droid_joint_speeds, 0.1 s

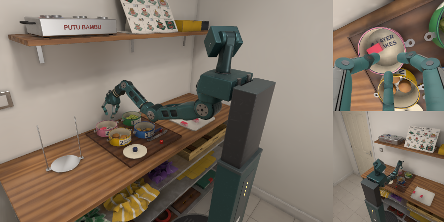R joints -5 61 61 25 -75 150, 734 119 142, 20 10 -98, -76 -62 -22, 37, tips 0 -27 152, 23 13 152, -23 13 153. Torso joints 591. Base. Camera -376 801 760, 61 -68 -42, -73 -68 4

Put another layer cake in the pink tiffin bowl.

[0.36, -0.30, 0.67, 0.08, -0.52, 0.22, 0.74, 0.000, 0.000, 0.000, 0.000, 0.000, 0.000, 0.000, 0.000, 0.000, 0.000, 0.000, 0.000, 0.00]
